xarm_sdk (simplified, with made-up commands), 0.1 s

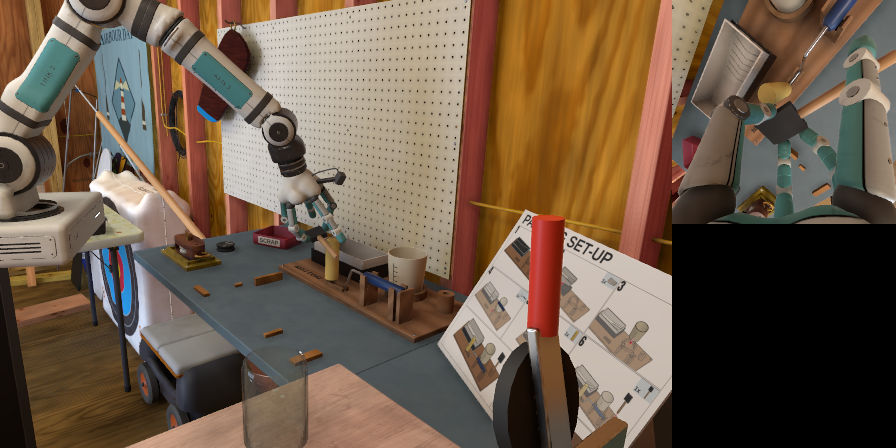R 653 17 153, 31 12 -94, -94 -13 -32, 41, tips 0 -29 146, 100 -33 140, 17 24 146, -17 23 147, -89 -29 145. Base. Camera 462 -1102 480, 20 94 -26, 98 -21 2
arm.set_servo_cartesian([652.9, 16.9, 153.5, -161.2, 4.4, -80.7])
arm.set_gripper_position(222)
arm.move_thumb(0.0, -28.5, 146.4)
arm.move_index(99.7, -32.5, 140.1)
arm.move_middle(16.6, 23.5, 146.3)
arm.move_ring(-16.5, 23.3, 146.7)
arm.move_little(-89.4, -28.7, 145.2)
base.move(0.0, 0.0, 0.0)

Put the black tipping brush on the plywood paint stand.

arm.set_servo_cartesian([675.8, 0.5, 165.0, -156.0, 8.9, -86.1])
arm.set_gripper_position(143)
arm.move_thumb(0.0, -22.3, 144.2)
arm.move_index(100.3, -32.7, 140.0)
arm.move_middle(14.3, 19.2, 144.3)
arm.move_ring(-13.2, 18.1, 144.4)
arm.move_little(-89.0, -28.5, 145.3)
base.move(0.0, -0.2, 0.0)
